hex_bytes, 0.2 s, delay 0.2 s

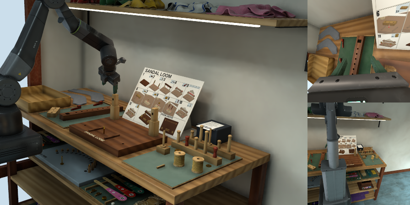R -207 450 1908, -4 80 60, 75 42 -51, 72. Base. Camera 626, 1 26 96, 100 -5 0

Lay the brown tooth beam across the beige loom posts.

7556DC91D5E766C8F557B800800800
